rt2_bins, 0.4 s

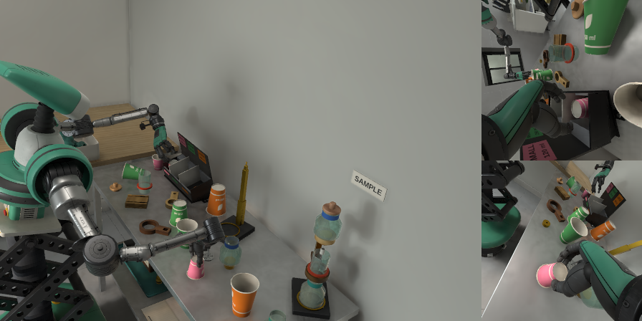R 426 -466 809, 0 0 -100, 26 97 0, 38, tips 15 19 124, 24 71 125, 6 72 126, -10 40 63, -21 40 56. L 648 167 865, 54 -41 -73, 74 64 19, 52, tips 15 -13 125, 24 -80 126, 6 -80 126, -10 -40 65, -21 -40 59. Base. Camera -205 -1459 1795, 55 70 -45, 81 -57 10

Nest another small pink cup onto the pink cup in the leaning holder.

0 128 128 146 128 128 128 165 128 128 128 128 128 128 128 128 128 128 128 128 128 128 128 124 132 141 129 130 132 73 128 136 128 128 119 128 128 119 128 128 128 128 128 129 129 128 128 128
